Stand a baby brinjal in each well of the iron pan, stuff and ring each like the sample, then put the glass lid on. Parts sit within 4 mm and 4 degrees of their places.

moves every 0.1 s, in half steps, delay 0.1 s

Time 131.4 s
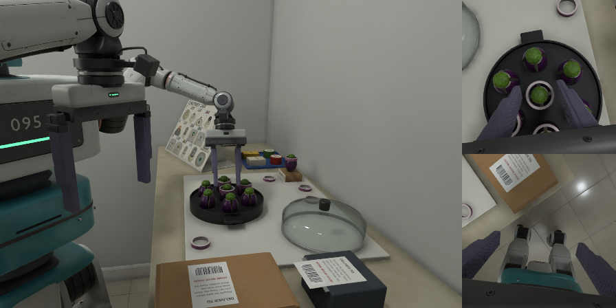C517 R453554367500600500449500414128e424504300 L500592474506591460400503492059e424510517

L497478521518556481500
L497486527521568479500
L495492531524572479500
L495496531524574482500
L495498534522576486500
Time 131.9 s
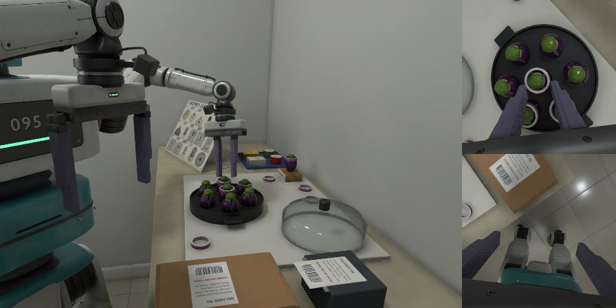C517 R453554367500600500449500414128e424505300 L498588481504597476417516554040e424510517

L495500534522576489500
L495502534522576492500e505510503
L495502531522574494500
L495502528519568497500
L495502525516558500500
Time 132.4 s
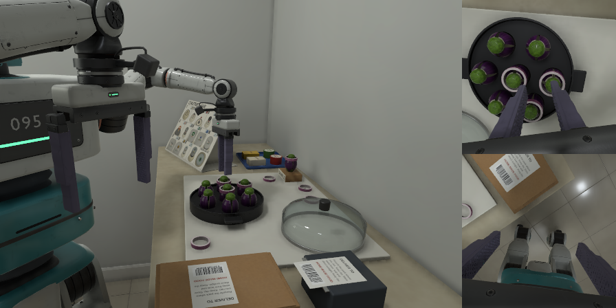C517 R453554367500600500449500414128e424504300 L497588490501600494474506596040e425512517

L497502524511540501500
L497502521506524500500
L496500514503510500500
L498500504
hold
